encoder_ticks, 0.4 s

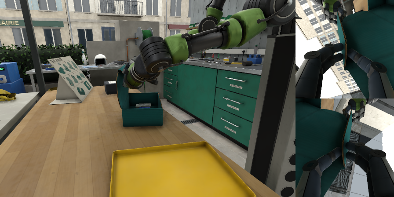R joints 12 13 64 55 -59 -118, 617 -113 223, 33 94 -4, -41 18 90, 6, tips 0 -14 145, 12 10 145, -12 8 146. L joints 9 12 64 54 -58 -117, 617 91 222, 32 -95 -4, 41 18 -90, 6, tips 0 14 146, 12 -10 146, -12 -9 146. Torso joints 830. Base. Camera 542 750 316, 0 -96 -29, -100 1 -2
2183,2192,2771,2670,1372,704,6,0,-14,145,12,10,145,-12,8,146,2152,2189,2774,2664,1392,722,6,0,14,146,12,-10,146,-12,-9,146,830,0,0,2048

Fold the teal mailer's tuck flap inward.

2201,2266,2662,2677,1203,825,36,0,-26,145,12,29,147,-12,25,147,2170,2262,2666,2682,1225,834,37,0,27,146,12,-32,145,-12,-26,146,830,0,0,2048
